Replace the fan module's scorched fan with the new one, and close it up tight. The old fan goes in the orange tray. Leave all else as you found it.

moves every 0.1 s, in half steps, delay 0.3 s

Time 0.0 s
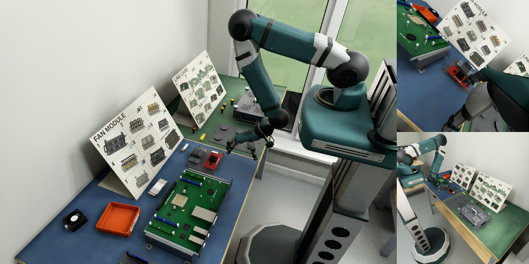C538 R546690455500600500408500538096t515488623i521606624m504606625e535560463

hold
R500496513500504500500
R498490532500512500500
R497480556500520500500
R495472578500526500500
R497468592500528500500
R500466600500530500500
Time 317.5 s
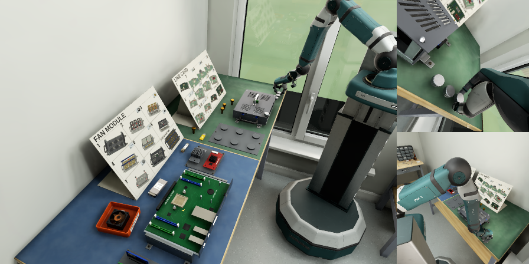C538 R629704613514597518422500563010t515529624i516564625m507544571e659567571

R500496500m500500497
R500474500
R500448500m500500497
R500422500
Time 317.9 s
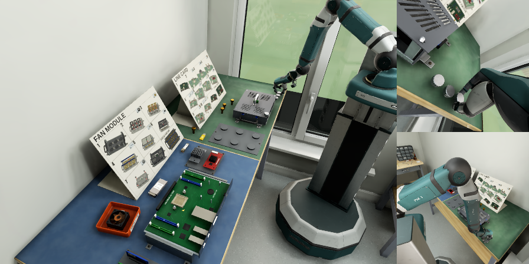C538 R629704613514597518422500563010t515529624i515564625m507544568e659566571

R497404496m500501498
R483402485500496500500
R465414472500490500500
R442450454498484499500
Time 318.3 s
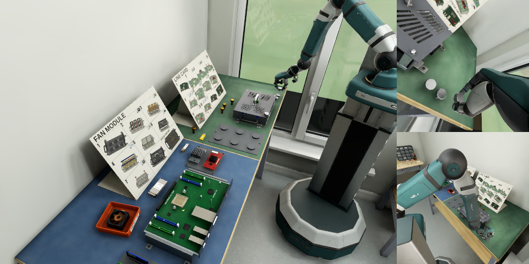C538 R629691613514597518422500562010t515529624i515564625m507544564e664553564

R423482438498478499500
R413498431500474500500
R412500428500474500500
R411500428500476500500
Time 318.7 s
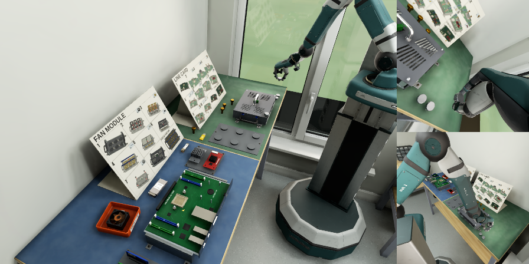C538 R620676605512597519416500555010t515529624i515564625m507545564e663545553

R411500428499476502500
R412502426500476500500
R410500425500476500500
R410500425499478502500
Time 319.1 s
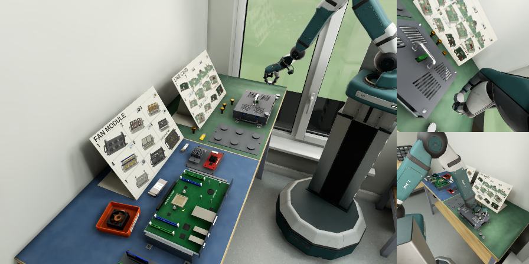C538 R601676590509597521407500538010t515529624i515564625m507545564e655546546

R412500426499478502500
R412500426500478500500
R412500426500480500500
R414500425499482502500
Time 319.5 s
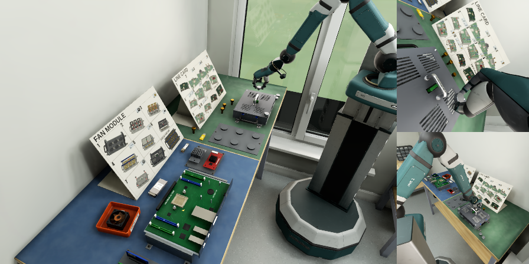C538 R582676575505597522402500521010t515529624i515564625m507545564e646549538

R413504427499482502500
R423522434500484500500
R436542444500486500500
R463550466
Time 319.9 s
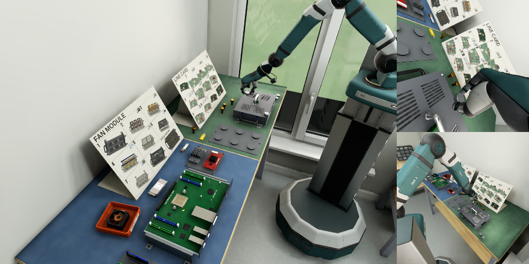C538 R563676560502597523400500506010t515529624i515564625m507545564e639554531

R485546486501498503500
R496526494
hold
hold
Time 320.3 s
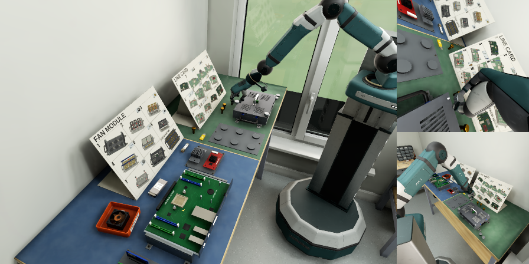C538 R552685551500597523400501498010t515529624i515564625m507545564e631563529

R503500499500500500500
R502502501
R500504500
R500506500
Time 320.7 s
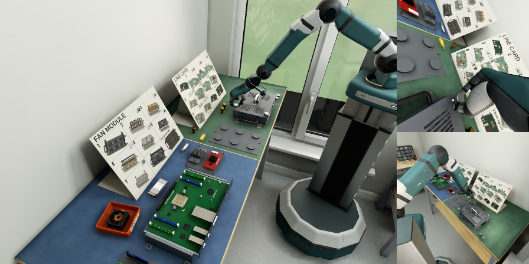C538 R552687550499597523400500497010t515529624i515564625m507545564e630564529

R500508500
R500508500
hold
hold
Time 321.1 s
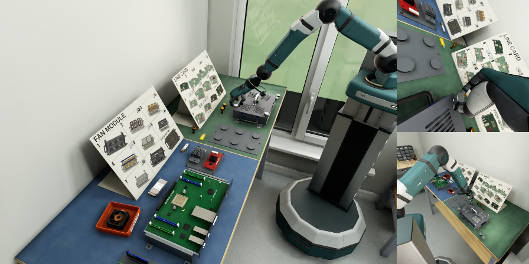C538 R552688550499597523400500497010t515529624i515564625m507545564e630565529

R500500500496506500500
R500500500491512500500
R500500500488516501500
R501500503487518500500
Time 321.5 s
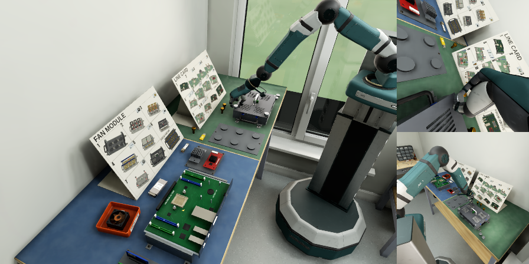C538 R552689550499597522400500498010t515529624i515564625m507545564e630565529

R501500503487518500500
R501500503486518502500
R501500503486520502500
R501500503486520502500
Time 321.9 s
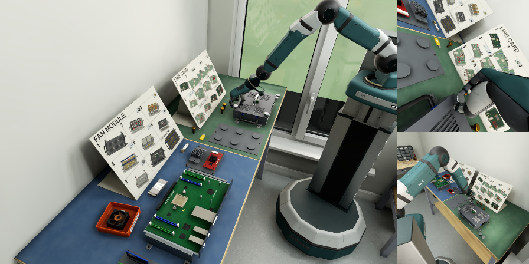C538 R552689550501599513401500510010t514530624i515564625m507545564e630565530

R501500503490516502500
R501500503492512503500
R502498501t503509498i501490497m500500499
R500494500t503505499i501493498
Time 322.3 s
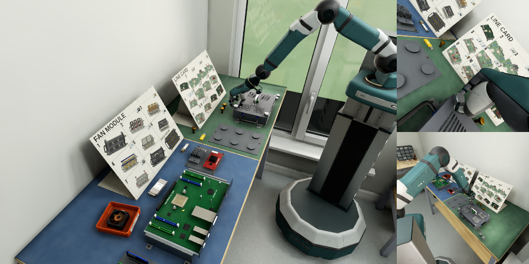C538 R552689550501600503403500525010t514530624i515564625m507545564e630565531

R500494500i501494498m499500501
Rt503506499i501493498
Rt502508499i501491498
Rt502508498
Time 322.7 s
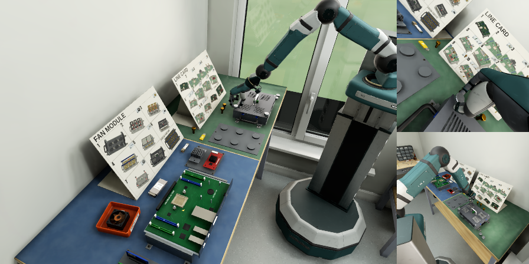C538 R552689550500600500404500528010t515529624i515564625m507545563e630565531

Rt501507498i501492498m500500499
Rt500502499i500498499m500500499
Rt500499500i500501500m500500501
Rt500497500i500504500m500500501
Rt500495500i500505500
hold
Rm500500502
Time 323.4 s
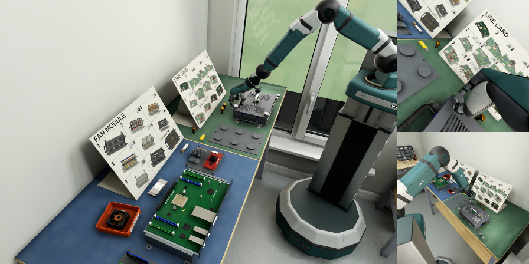C538 R552688550500600500404500528013t515528624i515566626m506545564e630565531

Rm500499506
R503500499m500499507
R517504502500502500500m500499504
R530506503m500499504
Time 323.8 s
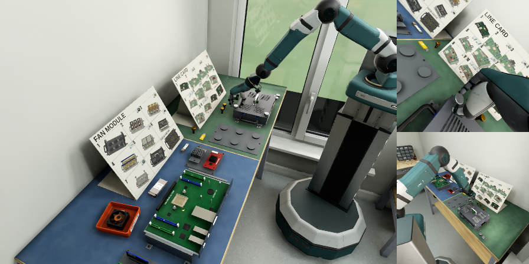C538 R552688550500600500404500528019t515524624i515570626m506544566e630565531

R533506509500504500500m500500502
R523504516m500500502
R475502524499502497500i501493499m500501502
R430500526i501493499
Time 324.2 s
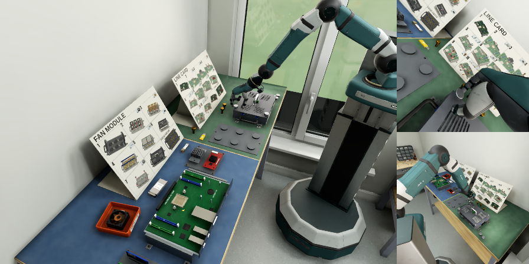C538 R556689551499600500405499530021t515524624i514576626m506543572e632563531

R446502507500498500500i500498500
R486500482
R503496470499496502500i500501500
R495498469500494500500t506502500
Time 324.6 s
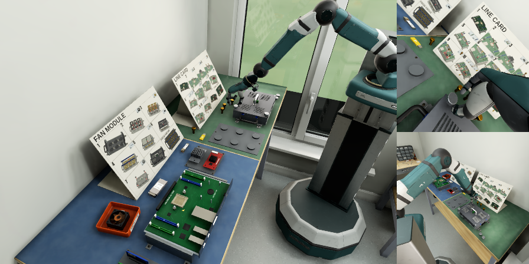C538 R548690555501600500405501530020t513522624i515569625m506544574e629568533

R482500473t509504500
R482500478499496502500t511508500
R524498474t509513499
R569498473t504513499
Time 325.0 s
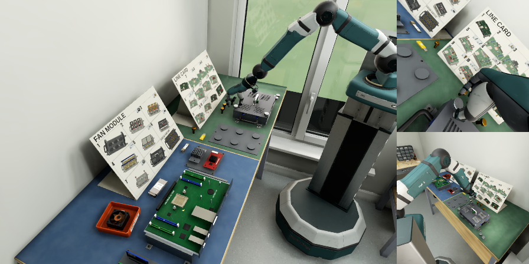C538 R547689550501600500404501527028t511514625i515570625m506544574e628568530

R554498493500502500500t499503499
R514500518500504500500t497498500
R499502530501504498500t496496500
R508500535501506498500
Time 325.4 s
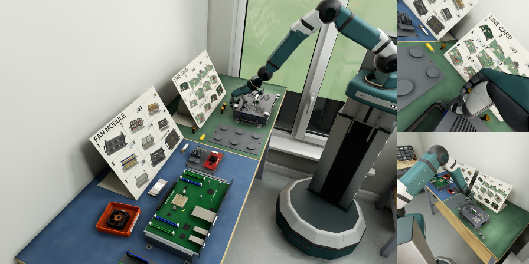C538 R555689545500600500404500526017t519527624i516573626m506544574e631563529

R524500534498506499500i498495499
R524502527500506500500i498492499
R474502525i500489499
R428500525i500492499
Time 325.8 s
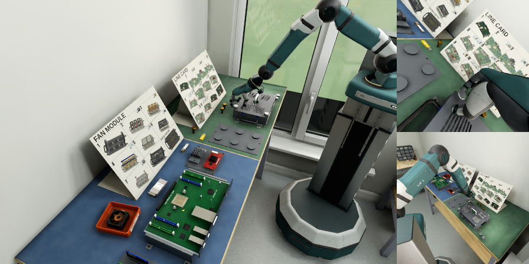C538 R556689551500600500405500530022t515523624i515577626m506544574e632563531

R446502507499498497500i501499500
R487500485500496500500i500502500
R502496472501496503500t503503500
R496498471499496502500i500502500
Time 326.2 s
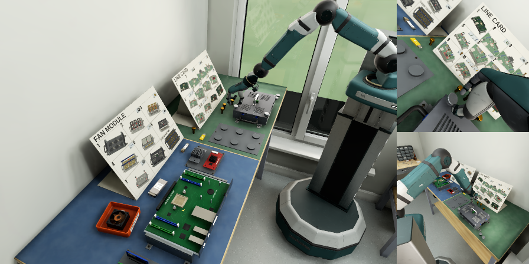C538 R548690555501600500405501530020t513521624i515567625m506544574e629568533

R481500475500496500500t507504500
R482500478500496500500t508508500
R524498474t508513500
R569498473t505514499
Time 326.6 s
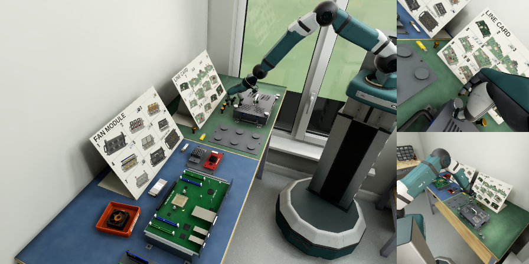C538 R547689550501600500404501527028t511514625i515570625m506544574e628568530

R554498493t500504499
R514500518500504500500t498498500
R499502529t497496500
R508502535500506500500i498496500
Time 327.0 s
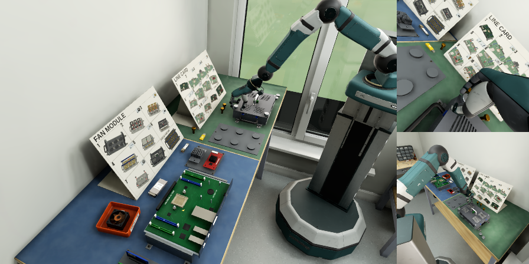C538 R555689545500600500403500526016t519527624i516574626m506544574e631563529

R524502534498508499500i498494500
R522500528i499491499
R474500525t499500500i500488499
R428500525500500500500
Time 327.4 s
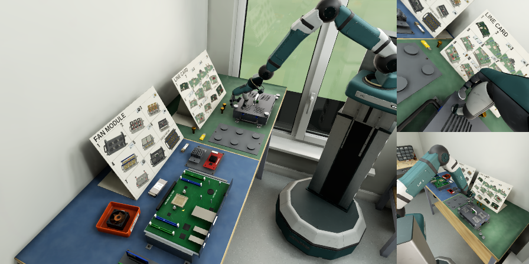C538 R556689551500600500405500530022t516523624i514578626m506544574e632563531

R446502507500498500500i500499500
R488500483500496500500i501503500
R502496472501496503500i500503500
R496500471499496502500t506503500
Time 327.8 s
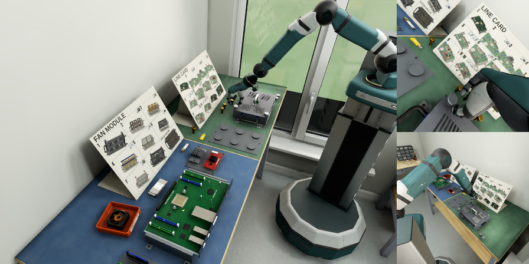C538 R548689555501600500405501530019t512521624i515567625m506544574e629568533

R482500473500496500500t509504500i500501500
R480498477500496500500t510508500
R523498476t510513499
R570500476t505513499
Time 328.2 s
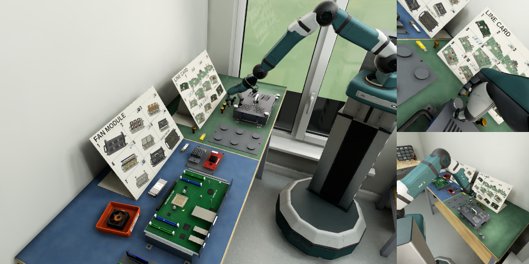C538 R547689550501600500404501527028t510514625i515570625m506544574e628568530

R556498494t500503500
R514498516500504500500t496498500
R499502529
R506500534500506500500i498496499
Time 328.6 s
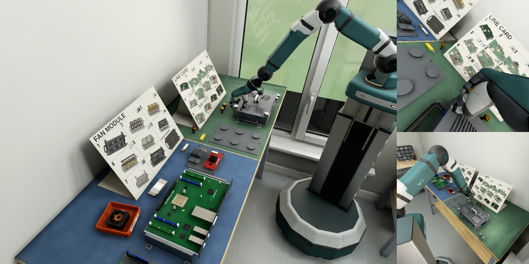C538 R555689545500600500403500526017t520527624i516574626m506544574e631563529

R524500534500506500500i498494499
R524502529498506499500i498491499
R474502525i500489499
R428500525500500500500i501493499
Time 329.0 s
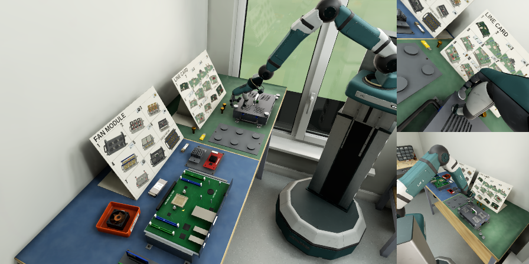C538 R556689551500600500404499530022t516524624i515577626m506544574e632563531

R446502507500498500500i501500500
R487500485500496500500i500502500
R502496472
R495498469500496500500t506502500i500502500
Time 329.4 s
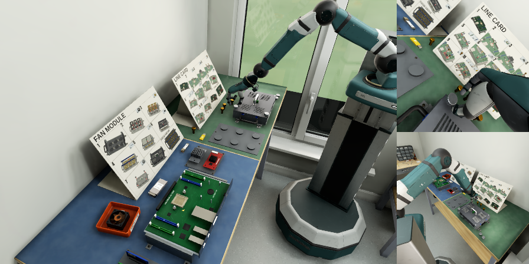C538 R548690555501600500405501531019t513521624i515567625m506544574e629568533

R480498472500494500500t508504500
R480498477t510508500
R525498476499498502500t509513499
R570500476t505513499
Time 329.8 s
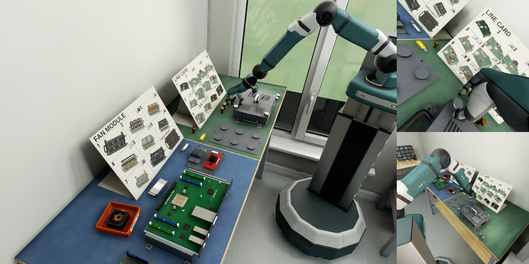C538 R547689550501600500404501527028t511514625i515570625m506544574e628568530

R556498494t499503500
R514498516500504500500t497498500
R499502529t496496501i499496500
R508502535500506500500t497497500i498496500
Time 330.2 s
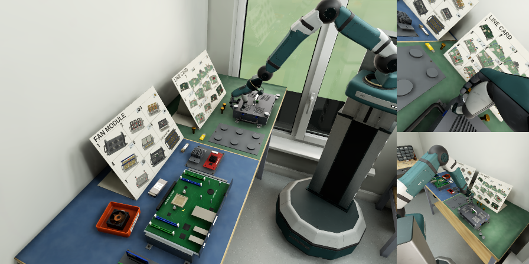C538 R555689545500600500403500526017t519527624i516574626m506544574e631563529

R524500534498508499500i498494499
R523500527i499490499
R474502525i500489499
R428500525i501492499
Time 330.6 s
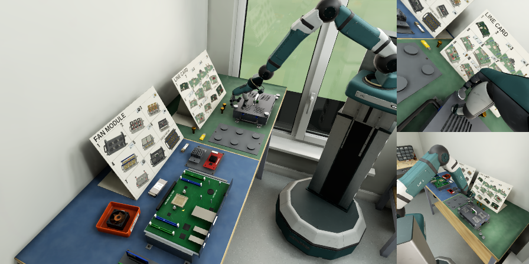C538 R556689551500600500405500530022t515523624i514577626m506544574e632563531

R446502507500498500500i500499500
R490500484500496500500i500503500
R518496473t503503500
R526498475t505503500
